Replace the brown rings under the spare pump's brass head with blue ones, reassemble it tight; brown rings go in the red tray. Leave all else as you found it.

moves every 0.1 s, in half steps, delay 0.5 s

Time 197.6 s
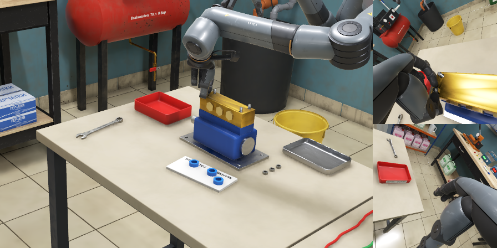C525 R546630732501600500400501501096t517487622i529606623m506607625r482607621e629646753 L516661643500600500491500400002t517467608i525440609m506457574r487460567e594603588

L503502498501404502500t500496499i499506497
L503502498501402502500i500507497m500500498r500500498e541554506
L503502498501400502500t501495498
L503500498501398502500t501497499i500504498
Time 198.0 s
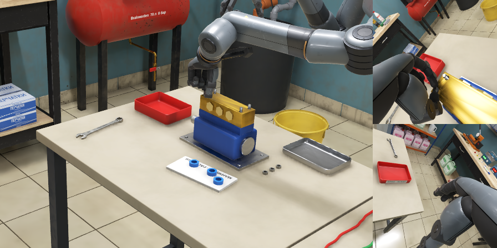C525 R547630732501600500400501501096t517487622i529606623m506607625r482607621e629646753 L516661643500600499541499409001t517467606i525442609m506456573r487460565e601603581

L504502500498396501500t501500500i500500499m500500501r500500501
L503500501498420501500t500501500i500499500
L503500501499460503500t500502500i500498500
L500500500499510503500t500503500i500497500
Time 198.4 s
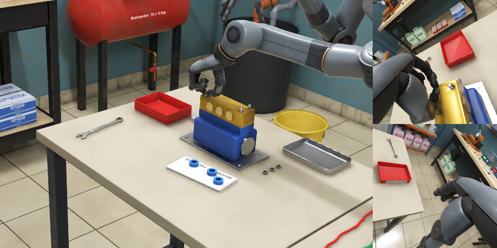C525 R546630732501600500400501501096t517487622i529606623m506607625r482607621e629646753 L517661642501600500591499458001t517467607i525443609m506456570r487459563e611610578

L497502499500560500500t500504500i500496500
L497500499500590500500i500495500m500500502r500500502
L498498501502600499500t500502501m500500503
L498498504502602499500r500501503
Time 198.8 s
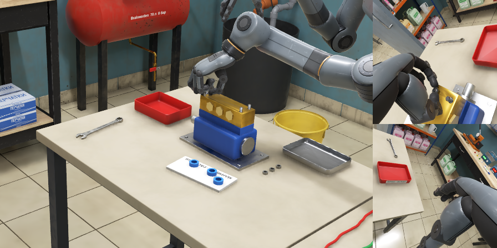C525 R546630732501600500400501501096t517487622i529606623m506607625r482607621e629646753 L517661642500600500598499520001t517467607i525442609m506456571r487459563e611622587

L498498504503600501500m500500502
L497498502503598501500t501495500i500505500
L497498502503596501500
L498496504503598501500t500496500
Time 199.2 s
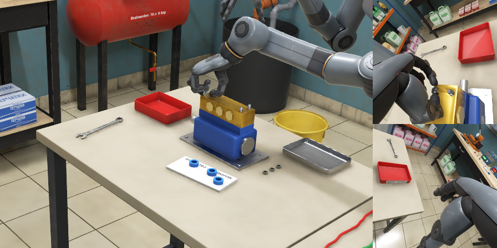C525 R547630732501600500400501501096t517487622i529606623m506607625r482607621e629646753 L517661642501600499597499474008t517471607i525437609m506457572r487459564e613617582

L500496504502600499500t500498500i500505500
L500496504502586499500t500502499i500502499
L500498504502548499500t501494496i499508495m500500498r500499498
L500500500500500500500t502487493i499513491m500500497r500500497
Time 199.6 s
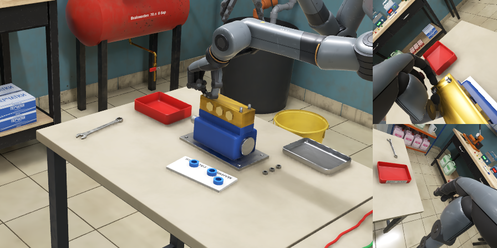C525 R547630732500600500400500501096t517487622i529606623m506607625r482607621e629646753 L517661642500600499554499416005t517469608i525438609m506457575r487460567e607605578

L502500496498448501500t502485493
L501500495498412501500t503483493i499515492m500500497r500500497
L501500495499402498500t504483492i499516491m500500497r500500497
L502502496500402500500t505483491m500500497r500500497e558516465
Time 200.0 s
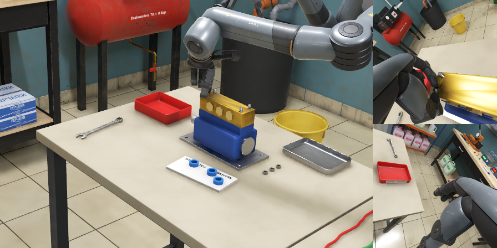C525 R546630732501600500400501501096t517487622i529606623m506607625r482607621e629646753 L516661643500600500493500400002t517468607i525442609m506457575r487460567e594603588

L501502497500404500500t506483490i499517489m500500497r500500497e555538483
L503502498501402502500
L503502498501402502500t506482490m500500497r500499497
L503502498500400500500t504487494i499513493m500500498r500500499
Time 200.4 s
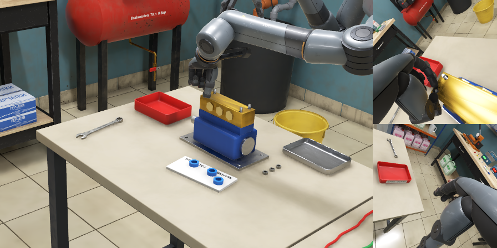C525 R547630732501600500400501501096t517487622i529606623m506607625r482607621e629646753 L516661643500600499534499406001t515466607i525442609m506456571r487460563e600604582

L504502500500398500500t502496498i500504498m500500501r500500501
L504500500498406501500t500501500i500499500
L503500501498442501500t500502500i500498500
L500502500500478500500t500503500i500497500
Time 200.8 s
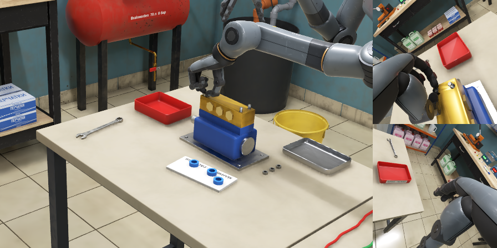C525 R546630732501600500400501501096t517487622i529606623m506607625r482607621e629646753 L517661642501600500588499452000t515466607i525442609m506456567r487460559e610610578

Lt500504500i500497500
Lt501504500i500495500m500500503r500500503
Lt502503500m500500505r500500505
L501500502m500500505r500500505
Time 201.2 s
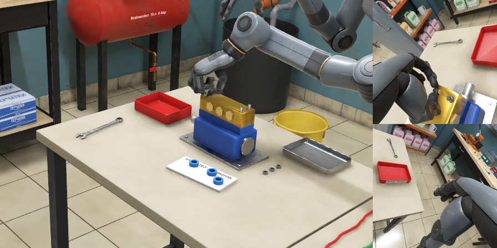C525 R546630732501600500400501501096t517487622i529606623m506607625r482607621e629646753 L517661642500600500598500518000t515466607i525442609m506456568r487460560e612622587

Lt502501500m500500504r500500504
hold
L500500500500526500500
L498500501500568500500
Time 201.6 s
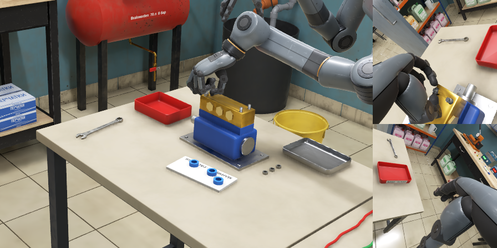C525 R546630732501600500400501501096t517487622i529606623m506607625r482607621e629646753 L517661642500600500597499523007t515470607i525438609m506457570r487460561e611623589

L497500499500594500500
L498498501501600502500
L497498502503600501500
L497498502502598499500
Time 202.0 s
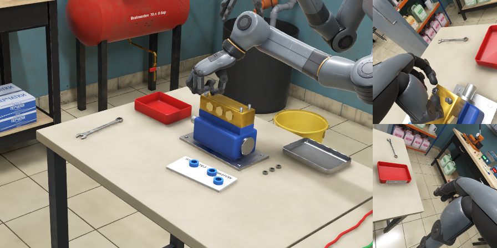C525 R546630732501600500400501501096t517487622i529606623m506607625r482607621e629646753 L517661642501600500598499520009t517472607i526436609m506457574r487460566e611623589

L497498502502596499500t500495500i499505500
L498498504503598501500
L500496504503600501500i499505500
L500496504502600499500i499505500
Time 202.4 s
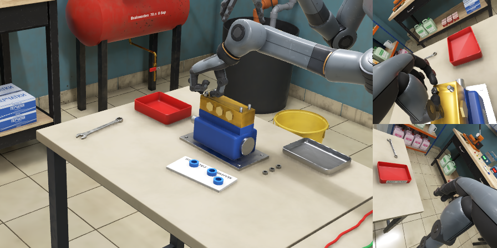C525 R547630732500600500400500501096t517487622i529606623m506607625r482607621e629646753 L517661642501600499589499454009t517472607i526436609m506457574r487460566e612614580

L500496504502582499500t501501499i500503498
L499498503502546499500t501494496i499509494m500500498r500500498
L500500500500496500500t502487493i499513490m500500497r500500497
L502500496499442498500t502484492i499515490
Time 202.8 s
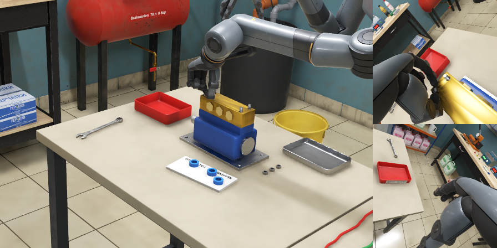C525 R546630732500600500400500501096t517487622i529606623m506607625r482607621e629646753 L516661643500600499537499407003t517468607i525440609m506457574r487460566e604605580

L501500495499410498500t503483492i499516490m500500497r500500497
L504500495500400500500t503483492i499517490m500500497r500500497
L505500497500402500500m500500497e561522466
L503502498500404500500m500500497r500500497e554542486
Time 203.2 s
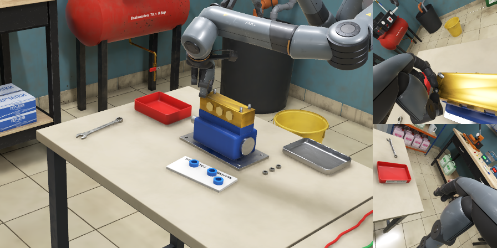C525 R546630732501600500400501501096t517487622i529606623m506607625r482607621e630646753 L516661643500600500490500400002t518468606i525443608m506457574r487460566e593604589

L504502500500404500500
L504502500500400500500m500500497r500499497
L505502501501398502500t502489494i499512493m500500499r500500499
L505502501501398502500t501497499i500503499m500500501r500500501
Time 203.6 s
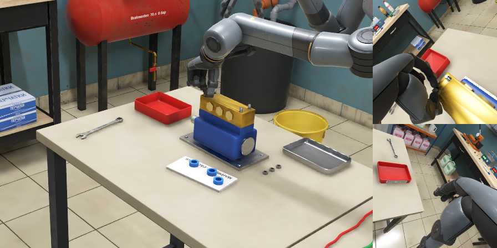C525 R546630732501600500400501501096t517487622i529606623m506607625r482607621e629646753 L516661642500600499552499415000t517466607i525443609m506456570r487460562e603604580

L505502501500410500500t500501500i500499500
L504502502498446501500t500502500i500498500
L502502503498494501500t500503500i500497500
L498500501500546500500t500503500i500497500
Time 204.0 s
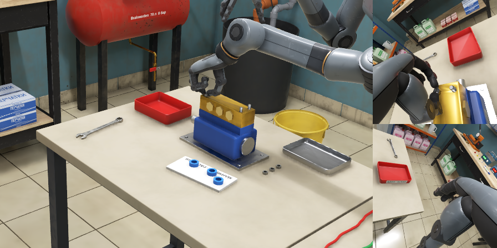C525 R546630732501600500400501501096t517487622i529606623m506607625r482607621e629646753 L517661642501600500596499471000t517467607i525443609m506456566r487459559e612614580

L497500499500584500500t501505500i501495500m500500502r500500502
L497498499500600500500t501502500m500500504r500501504
L497498502502602499500m500500505r500500505
L498498504503598501500m500500504r500500504
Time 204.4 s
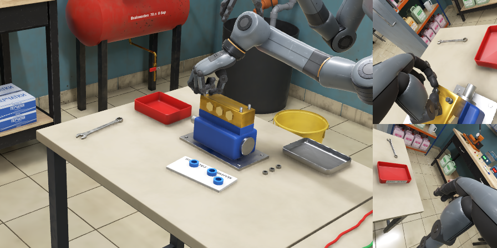C525 R546630732501600500400501501096t517487622i529606623m506607625r482607621e629646753 L517661642500600500598500521002t516468607i525442609m506456568r487459560e611624589

L498498504503598501500t500497501i500504500m500500504r500500503
L498498501502598499500t500495501i500505500
L498496504502600499500t500496500i500505500
L499496505503602501500t500497500i500505500
